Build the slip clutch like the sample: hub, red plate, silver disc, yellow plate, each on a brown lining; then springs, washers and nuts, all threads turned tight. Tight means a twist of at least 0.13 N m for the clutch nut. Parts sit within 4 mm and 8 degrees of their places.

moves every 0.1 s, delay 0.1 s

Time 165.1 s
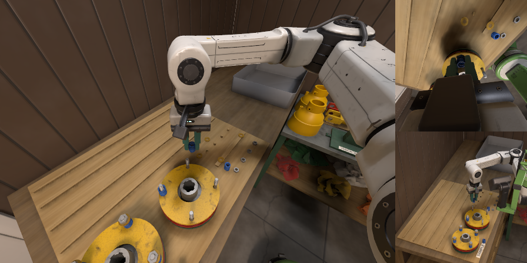C544 R495582317500600500600500502020e572522341

R497497495
hold
hold
R500508496
R500514493
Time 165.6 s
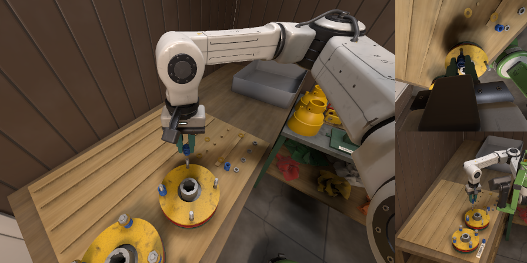C544 R493582314500600500600500502020e571522342

R500514494
R500511498
R500515500
R500521500
R500524500
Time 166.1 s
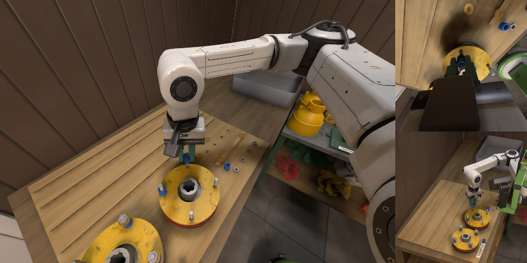C544 R493592313500600500600500502020e570527342

R500522500
R500514500
R500505500500500500510
R500500500500500500508
hold
hold
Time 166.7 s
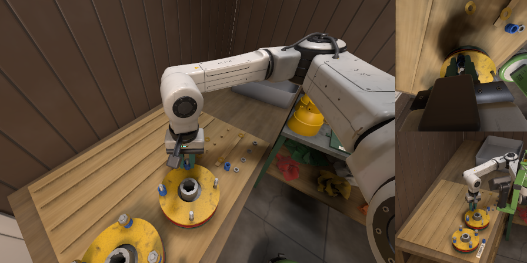C544 R493597313500600500600500502020e570531342

hold
hold
hold
hold
R501485500500500500504
R501469500
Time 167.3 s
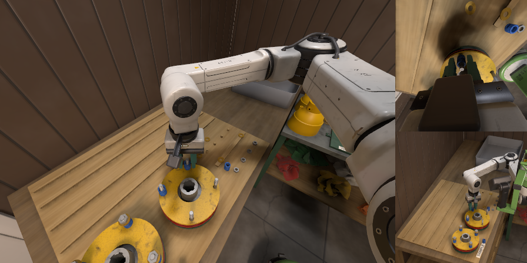C544 R493595313500600500600500502028e570529342

R502457500
R504453501
R510451502
R517457504
R529479508
